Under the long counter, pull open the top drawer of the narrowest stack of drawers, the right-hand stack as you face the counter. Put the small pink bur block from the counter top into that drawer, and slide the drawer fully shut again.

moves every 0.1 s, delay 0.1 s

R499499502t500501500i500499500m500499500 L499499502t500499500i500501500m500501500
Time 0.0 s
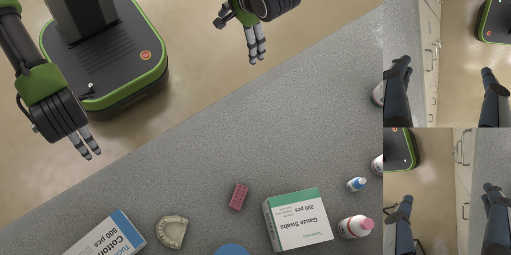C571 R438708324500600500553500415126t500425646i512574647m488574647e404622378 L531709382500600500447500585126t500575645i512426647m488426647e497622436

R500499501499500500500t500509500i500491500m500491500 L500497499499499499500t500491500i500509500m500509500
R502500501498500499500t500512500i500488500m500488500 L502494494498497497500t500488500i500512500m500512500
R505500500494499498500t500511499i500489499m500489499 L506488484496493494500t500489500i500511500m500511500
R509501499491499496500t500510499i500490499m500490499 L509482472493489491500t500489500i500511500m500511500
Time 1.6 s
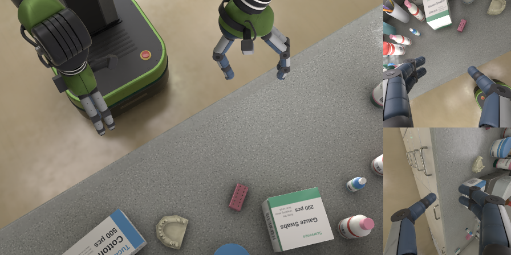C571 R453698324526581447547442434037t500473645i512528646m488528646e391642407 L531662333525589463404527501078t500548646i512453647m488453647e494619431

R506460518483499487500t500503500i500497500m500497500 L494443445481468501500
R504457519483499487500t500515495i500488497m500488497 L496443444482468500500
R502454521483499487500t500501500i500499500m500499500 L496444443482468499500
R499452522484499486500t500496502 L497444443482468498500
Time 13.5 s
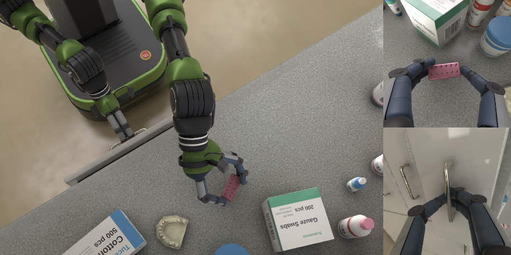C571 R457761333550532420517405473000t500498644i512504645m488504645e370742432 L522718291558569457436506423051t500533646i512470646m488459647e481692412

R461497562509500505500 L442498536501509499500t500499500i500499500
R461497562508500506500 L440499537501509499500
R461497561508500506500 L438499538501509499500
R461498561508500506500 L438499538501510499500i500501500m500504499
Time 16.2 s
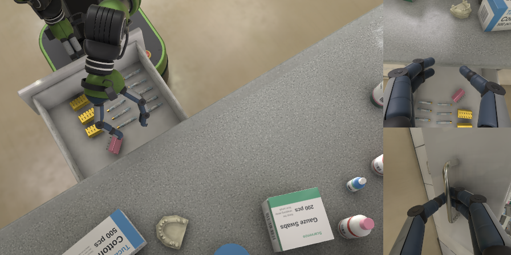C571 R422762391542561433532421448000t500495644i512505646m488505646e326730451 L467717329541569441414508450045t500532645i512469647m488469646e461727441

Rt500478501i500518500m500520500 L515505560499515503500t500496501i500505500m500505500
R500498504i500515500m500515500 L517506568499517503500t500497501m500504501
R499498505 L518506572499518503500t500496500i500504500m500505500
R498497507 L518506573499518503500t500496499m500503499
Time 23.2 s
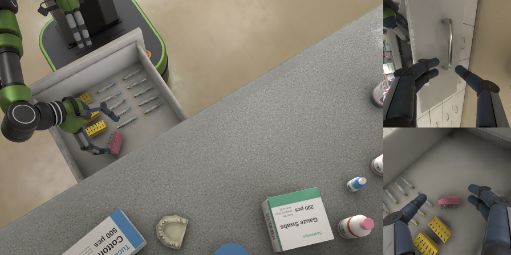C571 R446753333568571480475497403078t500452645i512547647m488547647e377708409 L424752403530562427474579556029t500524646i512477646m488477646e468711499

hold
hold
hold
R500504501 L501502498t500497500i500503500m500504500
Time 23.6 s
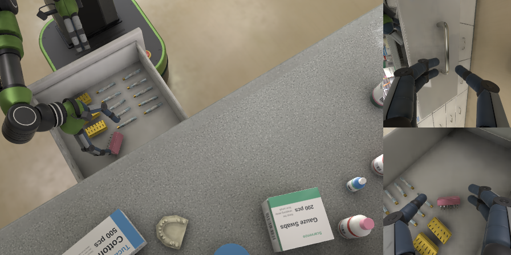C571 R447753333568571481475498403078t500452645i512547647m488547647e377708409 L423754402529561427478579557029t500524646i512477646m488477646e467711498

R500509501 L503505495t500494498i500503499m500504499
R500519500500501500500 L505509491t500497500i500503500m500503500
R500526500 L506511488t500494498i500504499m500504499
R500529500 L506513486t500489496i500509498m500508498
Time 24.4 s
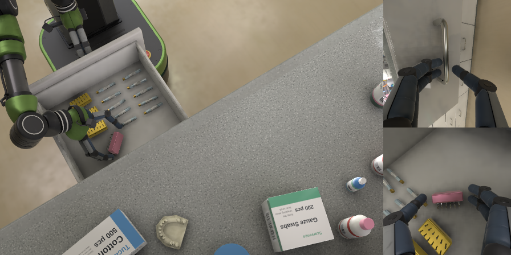C571 R447766333568571480474498403078t500452645i512547647m488547647e378707407 L426760396529562427478579557020t500519645i512482647m488482647e465712496

Lt500501500i500499500m500499500
hold
hold
Rt500505500i500496500m500496500 Lt500495500i500505500m500504500
Rt500512500i500488500m500488500 Lm500505500
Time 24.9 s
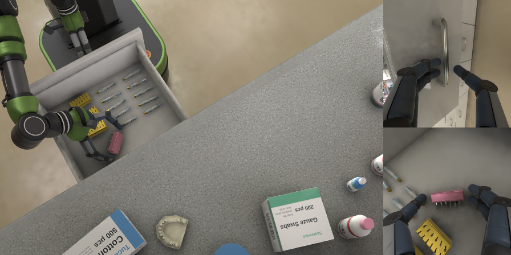C571 R447767333568571480474498403077t500452645i512547647m488547647e378707407 L426761395529561427478579557023t500521646i512481647m488481647e464712495

Rt500512500i500488500m500488500 Lt500495500i500506500m500505500
Rt500510500i500489500m500489500 L500500501t500494500i500506500m500505500
Rt500505500i500497500m500497500 Lt500495500i500506500m500505500
Rt500510498i500493499m500494499 Lt500495500i500506500m500505500
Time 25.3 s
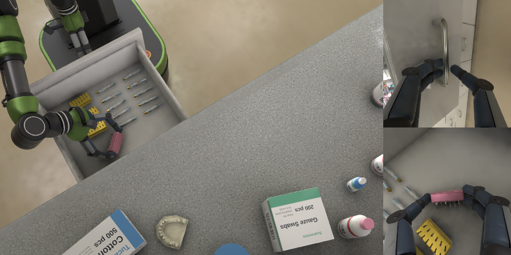C571 R447767333568571480474498403056t500463646i512536647m488536647e378707407 L426761395529561427478579557009t500514646i512488647m488487647e464712495

Rt500516496i500489498m500489498 Lt500494500i500501499m500505500
Rt500517496i500488498m500488498 Lt500494500i500500499m500505500
Rt500517496i500485497m500486497 Lm500505500
Lt500497499i500505499m500502499
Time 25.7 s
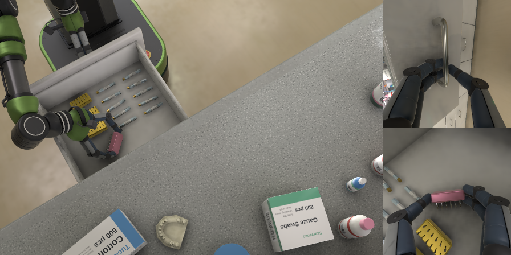C571 R447767333568571480474498403054t500465645i512537647m488536647e378707407 L426761395529562427477579557000t500507646i512488647m488492647e464712495

L500499500t500494496i500509497m500504497
L500500500t500492495i500511496m500505497
L500500499t500491495m500506497
Lt500491495i500510496m500506497
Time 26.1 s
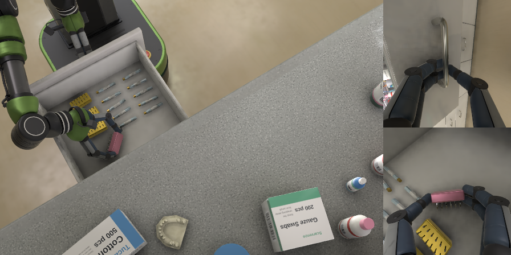C571 R447767333568571480474498403054t500465645i512536647m488536647e378707407 L426761394529562427477579557000t500505644i512492646m488495645e464712495

L500499499t500490495i500511496m500507497
Lt500489494i500511495m500508496
R500498501 L500499499
R500493502501502500500 L500499500t500488494
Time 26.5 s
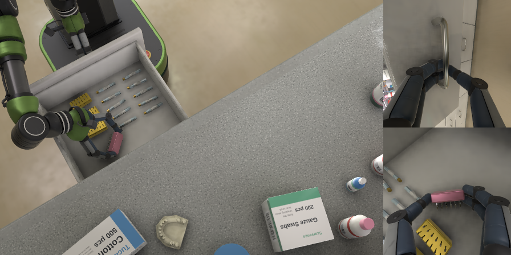C571 R447767333568571480474498403054t500465645i512536647m488536647e378707407 L426761394529562427477579557000t500504643i512494646m488497644e464712495

R499487502503503501500
R499480504506506502500 L500499501
R499476504509508503500
R500478506512510504500
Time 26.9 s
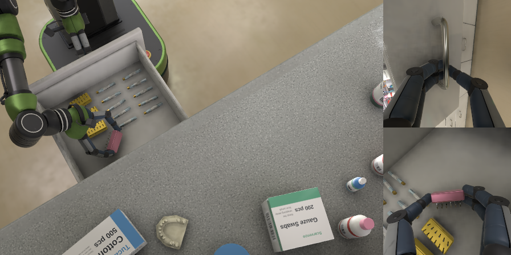C571 R446763333566572480470501405054t500465645i512536647m488536647e377708408 L426762393529561427477579557000t500503643i512495645m488497644e464712495

R502482506515513505500
R503488507516514505500
R504491507517515505500 Lt500489495
R503494507518515506500 L499499503
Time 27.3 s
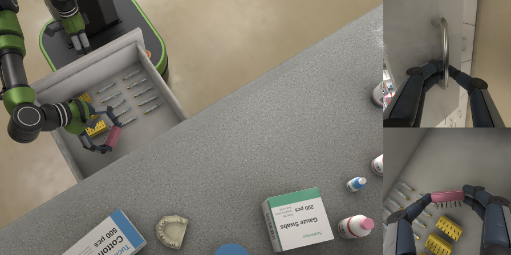C571 R447758335560579484457514411054t500465645i512536647m488536647e377708409 L426762393529561427477579557000t500503643i512495645m488497644e464712495

R503494506518516506500 L498498504
R503495506518516506500 L496499507i500509496
R504496506518516505500 L495499509m500507497
R504497507518516505500 L494499511
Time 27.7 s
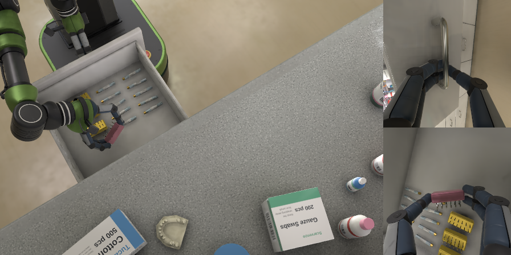C571 R448757337552585491441528424054t500465645i512536647m488536647e378708409 L426762394529561427477579557000t500503644i512494645m488497644e464712495

R504498506517516506500 L494498511
R504499505517515506500 L494498511m500508497
R504499505518515506500 L494499510
R503500504518516506500 L494499510i500510495
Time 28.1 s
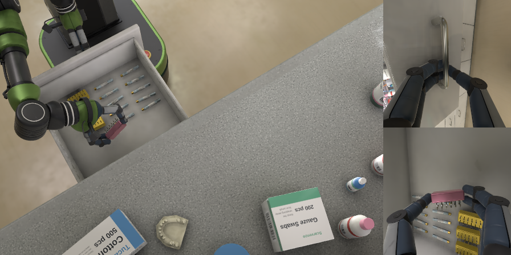C571 R449756338546589499427537443054t500465645i512536647m488536647e378708409 L424761397529561427477579557000t500503644i512494646m488497645e465712496

R503500504518516506500 L494499511
R503500503517516506500 L494499511
R504500502517516506500 L494499511
R504501502517515506500 L495499509
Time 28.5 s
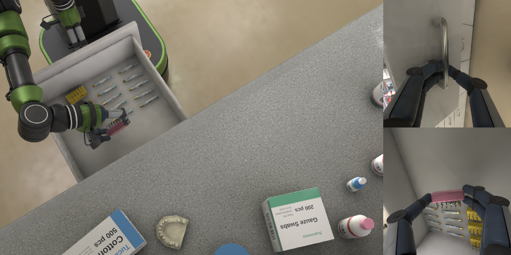C571 R450757339541591510416541465054t500465645i512536647m488536647e379707408 L423762399529561427477579557000t500503644i512494645m488497645e466711496

R504501502518516506500 L496499507
R504502502518516506500 L497499505
R504502502518516506500
R504502501517516506500 Li500511495
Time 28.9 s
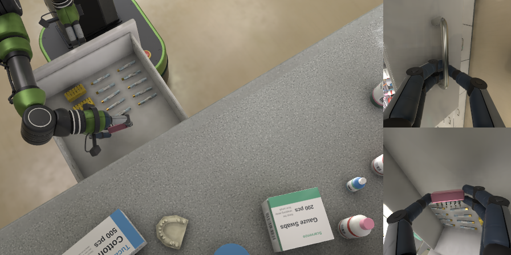C571 R451758340538590522409541489054t500465645i512536647m488536647e380707406 L422762401529561427477579557000t500503644i512494645m488497645e466711497

R504501501517516505500
R504502501517515506500
R504502501517515506500
R504503500518516506500
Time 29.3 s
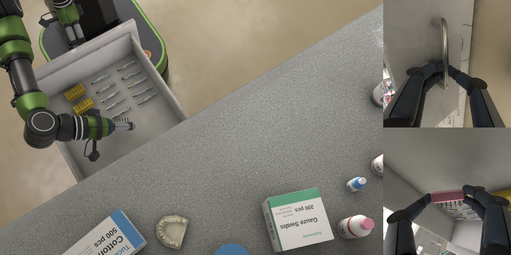C571 R452758340537587533407535512054t500465645i512536647m488536647e382706404 L422762401529561427477579557000t500503644i512495645m488497645e466711497

R503503500518516506500
R503503500518516506500
R503503500517516506500
R503503500517516506500
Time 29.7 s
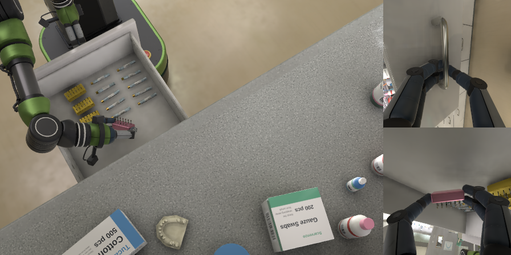C571 R454760340538581545410522537054t500465645i512536647m488536647e383704400 L422762401529561427477579557000t500503644i512495645m488497645e466711497

R504503500517516506500
R504503500517515506500
R504503500516514505500
R503503500514512504500
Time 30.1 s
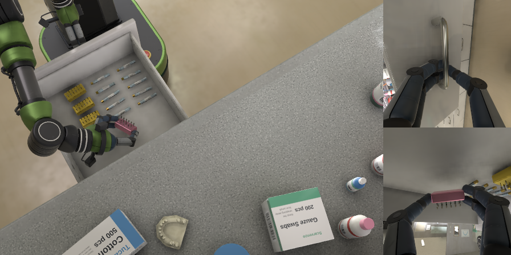C571 R455761340541575552416510553054t500465645i512536647m488536646e384704399 L422762401529561427477579557000t500503644i512495645m488497645e466711497

R502502500511510504500
R501501500508508503500
R501500501505505502500
R500500501503503501500
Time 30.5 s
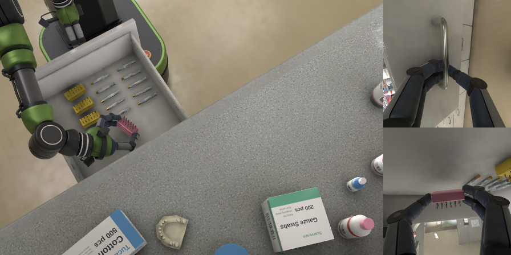C571 R456762340545569556422499563054t500465645i512536647m488536646e384703397 L422762401529561427477579557000t500503644i512495645m488497645e466711497

hold
R500499501
hold
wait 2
R500503501
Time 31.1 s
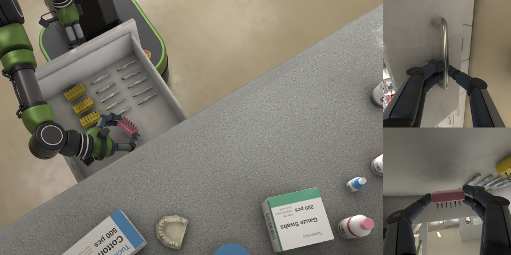C571 R456762340545569557423498564054t500465645i512536647m488536646e384703397 L422762401529561427477579557000t500503644i512495645m488497645e466711497

R500507501
R500511501
R500512501
R499512501
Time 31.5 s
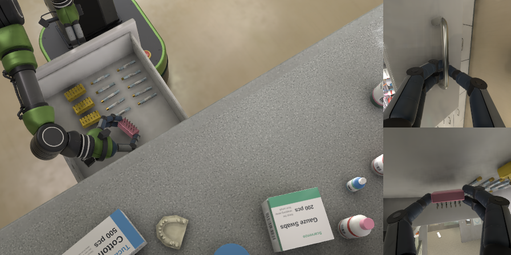C571 R456764340545568557423498564054t500465645i512536647m488536646e384702396 L422762401529561427477579557000t500503644i512495645m488497645e466711497

R499511501
hold
R500503501
hold
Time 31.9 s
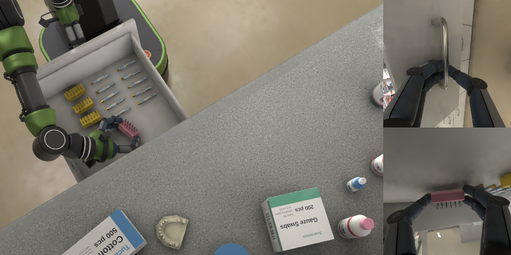C571 R456768340545568557423498564054t500465645i512536647m488536646e385702395 L422762401529561427477579557000t500503644i512495645m488497645e466711497

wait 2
Rt500508499i500492499m500493499
Rt500499500i500499500m500499500
Rt500499500i500501500m500501500
Rt500498500i500503500m500503500 Li500511495
Rt500497500i500504500m500504500
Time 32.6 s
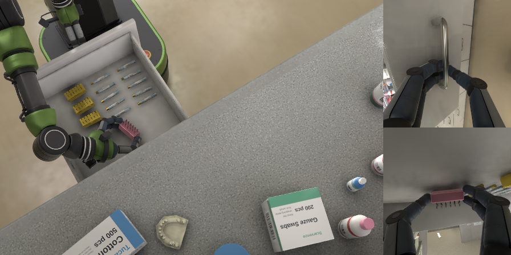C571 R456768340545569557423498564058t500462645i512537646m488537647e385702395 L422762401529561427477579557000t500503644i512495645m488497645e466711497

Rt500492500i500509500m500508500
Rt500492500i500510500m500506500
Ri500510500
hold
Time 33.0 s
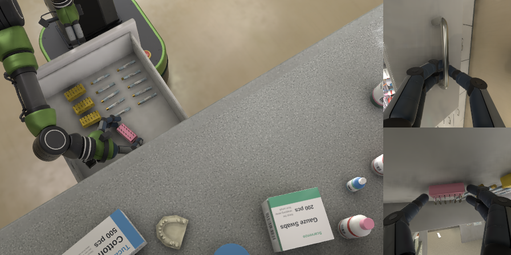C571 R456768340545569557423498564074t500455645i512547646m488544647e385702395 L422762401529561427477579557000t500503644i512495645m488497645e466711497

Ri500504500m500501500 Lt500490495
Ri500502500
hold
Ri500499500
hold
Ri500498500
Ri500497500 Li500512494
R500496501i500497500
R500491502i500497500
R499482502i500497500
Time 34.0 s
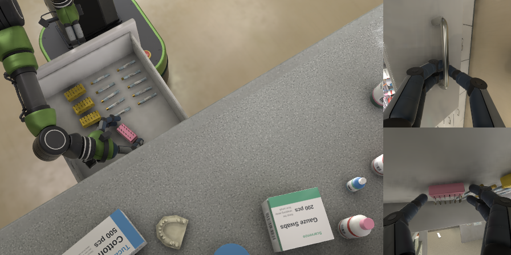C571 R456768340545569557423498564075t500454645i512547646m488545647e385702395 L422762401529561427477579557000t500503644i512495645m488497645e466711497

R498472503i500498500
R496460504499498501500
R493450505497496502500
R490441505495494502500
